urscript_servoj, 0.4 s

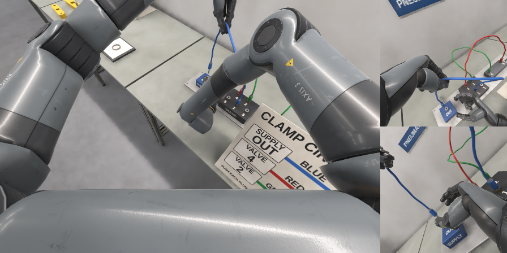R joints 95 12 -133 87 -152 99 57, 613 -96 132, 97 24 -4, 24 -97 5, 45, tips 16 16 123, 26 78 125, 6 78 125, -13 40 67. L joints 81 24 -48 67 94 -71 1, 632 -111 324, -28 -19 -94, -51 86 -2, 0, tips 16 -43 124, 24 -51 125, 6 -46 124, -14 -43 57. Torso joints 743. Base. Head 0 62. Camera 115 1 619, 47 0 -88, 0 -100 0
servoj([1.6646, 0.2035, -2.3148, 1.5196, -2.6527, 1.7299, 0.9982]) # right
rq_move(137) # right
set_thumb([0.016, 0.016, 0.123]) # right
set_index([0.026, 0.078, 0.125]) # right
set_middle([0.006, 0.078, 0.125]) # right
set_ring([-0.013, 0.040, 0.067]) # right
servoj([1.4066, 0.4222, -0.8438, 1.1734, 1.6449, -1.2428, 0.0091]) # left
rq_move(255) # left
set_thumb([0.016, -0.043, 0.124]) # left
set_index([0.024, -0.051, 0.125]) # left
set_middle([0.006, -0.046, 0.124]) # left
set_ring([-0.014, -0.043, 0.057]) # left
set_torso([0.743])
set_base([0.000, 0.000, 0.0000])
set_head([0.0003, 1.0808])

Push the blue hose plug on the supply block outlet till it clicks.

servoj([1.5944, 0.1717, -2.3340, 1.3283, -2.7103, 1.6021, 0.9550]) # right
rq_move(123) # right
set_thumb([0.016, 0.014, 0.123]) # right
set_index([0.026, 0.079, 0.125]) # right
set_middle([0.006, 0.079, 0.125]) # right
set_ring([-0.013, 0.040, 0.066]) # right
servoj([1.3718, 0.4119, -0.8494, 1.1803, 1.6209, -1.2202, -0.0020]) # left
set_thumb([0.022, -0.073, 0.109]) # left
set_index([0.022, -0.033, 0.117]) # left
set_middle([0.006, -0.033, 0.116]) # left
set_ring([-0.013, -0.042, 0.057]) # left
set_torso([0.745])
set_base([0.000, 0.000, 0.0005])
